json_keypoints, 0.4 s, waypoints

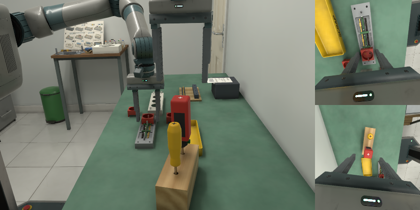R 716 -239 278, 0 0 -100, -98 22 0, 94. L 598 59 37, 0 0 -100, -100 0 0, 63. Base. Camera 697 -825 443, -6 93 -37, 100 5 -4
{"right": {"points": [715.5, -239.5, 398.2, 771.1, -251.6, 278.2, 660.2, -226.9, 278.2]}, "left": {"points": [597.8, 59.1, 156.7, 556.6, 59.1, 36.6, 639.1, 58.9, 36.7]}, "base": [0.0, 0.0, 0.000]}

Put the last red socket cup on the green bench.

{"right": {"points": [715.4, -239.5, 398.3, 771.0, -251.8, 278.4, 660.1, -227.0, 278.2]}, "left": {"points": [597.8, 59.0, 156.3, 576.5, 58.9, 36.3, 619.0, 58.8, 36.3]}, "base": [0.2, -0.1, 0.000]}
